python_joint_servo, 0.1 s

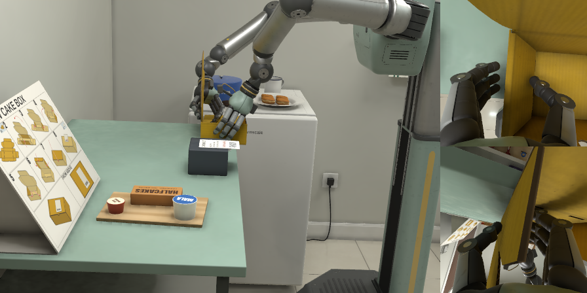R joints 86 29 -127 63 -6 50 -45, 635 -82 39, -6 80 -60, -94 -25 -25, 40, tips 0 -30 145, 23 25 145, 0 28 147, -23 28 147. L joints 102 19 -128 106 -53 -28 -97, 583 105 42, 50 3 -87, 0 -100 -3, 52, tips 0 38 144, 23 -32 146, 0 -32 146, -23 -32 146. Torso joints 803. Base. Camera 637 1938 559, -2 -95 -30, -100 1 4
right.servo_j([1.494, 0.508, -2.220, 1.099, -0.099, 0.880, -0.791])
right.gripper.move(0.040)
right.move_thumb(0.000, -0.030, 0.145)
right.move_index(0.023, 0.025, 0.145)
right.move_middle(0.000, 0.028, 0.147)
right.move_ring(-0.023, 0.028, 0.147)
left.servo_j([1.774, 0.331, -2.227, 1.849, -0.926, -0.488, -1.690])
left.gripper.move(0.052)
left.move_thumb(0.000, 0.038, 0.144)
left.move_index(0.023, -0.032, 0.146)
left.move_middle(0.000, -0.032, 0.146)
left.move_ring(-0.023, -0.032, 0.146)
torso.move(0.803)
base.move(0.000, 0.000, 0.000)

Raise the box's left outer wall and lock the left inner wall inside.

right.servo_j([1.455, 0.498, -2.222, 1.077, -0.086, 0.863, -0.807])
right.gripper.move(0.038)
right.move_thumb(0.000, -0.028, 0.144)
right.move_index(0.023, 0.055, 0.149)
left.servo_j([1.767, 0.276, -2.230, 1.800, -0.985, -0.459, -1.681])
left.gripper.move(0.045)
left.move_thumb(0.000, 0.033, 0.144)
left.move_index(0.023, -0.029, 0.146)
left.move_middle(0.000, -0.029, 0.146)
left.move_ring(-0.023, -0.029, 0.146)
torso.move(0.801)
